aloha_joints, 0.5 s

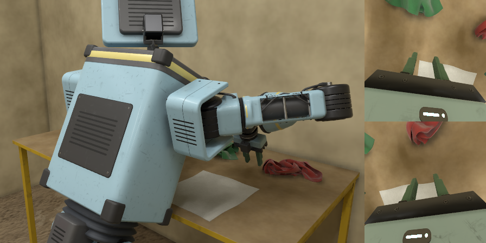R joints 131 54 -118 140 56 -72 -87, 420 -215 899, 42 1 -91, 0 -100 -1, 41. L joints 122 12 -104 119 64 -84 -68, 423 -3 899, 42 0 -91, 1 -100 0, 40. Torso joints 408. Base. Camera -676 -777 1366, 74 62 -26, 64 -77 1
[2.123, 0.205, -1.819, 2.082, 1.117, -1.473, -1.191, 0.37, 2.283, 0.938, -2.059, 2.443, 0.986, -1.261, -1.518, 0.37, 0.408, 0.000, 0.000, 0.000]

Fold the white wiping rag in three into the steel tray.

[2.123, 0.208, -1.819, 2.085, 1.115, -1.472, -1.191, 0.37, 2.283, 0.933, -2.058, 2.443, 0.987, -1.264, -1.514, 0.37, 0.408, 0.000, -0.020, 0.002]
